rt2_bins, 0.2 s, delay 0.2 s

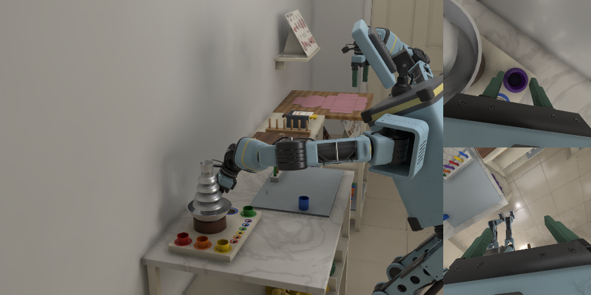R 387 -302 1196, 0 1 -100, 0 -100 -1, 110. L 658 446 860, 39 29 -87, 61 -79 1, 54. Base. Camera -383 1779 1676, 56 -76 -34, -81 -58 -4

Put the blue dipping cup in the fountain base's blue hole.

0 128 128 128 128 128 128 0 101 107 134 125 133 134 130 128 128 128
